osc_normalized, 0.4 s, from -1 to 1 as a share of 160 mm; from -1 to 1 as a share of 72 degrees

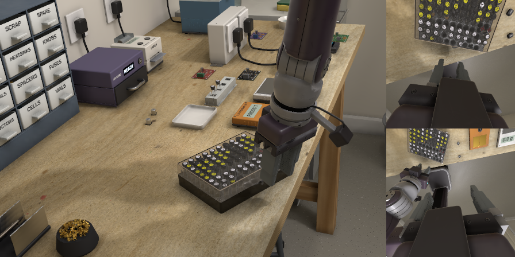R 326 -257 302, 0 0 -100, 0 -100 0, 94. L 364 -126 70, 21 -11 -97, -47 -88 0, 34. Camera 166 583 554, 39 -79 -47, -91 -40 -8

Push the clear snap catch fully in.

[0.001, 0.000, 0.000, 0.000, 0.000, 0.000, -1.00, 0.096, -0.075, -0.090, 0.056, 0.087, 0.007, 0.73]
